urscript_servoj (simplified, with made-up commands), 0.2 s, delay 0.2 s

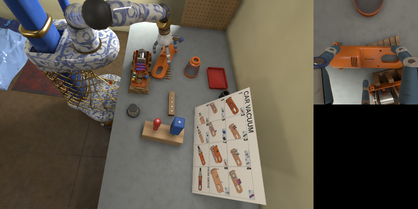R joints 56 55 78 115 -72 61 -169, 520 -15 860, 19 -3 -98, -72 -68 -12, 131, tips 0 -74 146, 64 37 146, -63 36 147. Torso joints 471. Base. Camera 433 -708 1582, 6 44 -90, 100 4 8
servoj([0.9854, 0.9676, 1.3673, 2.0019, -1.2567, 1.0725, -2.9552])
rq_move(20)
set_thumb([0.000, -0.074, 0.146])
set_index([0.064, 0.037, 0.146])
set_middle([-0.063, 0.036, 0.147])
set_torso([0.471])
set_base([0.000, 0.000, 0.0000])

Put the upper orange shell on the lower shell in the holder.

servoj([0.9815, 0.9760, 1.3530, 2.0061, -1.2768, 1.0534, -2.9504])
set_middle([-0.064, 0.036, 0.147])
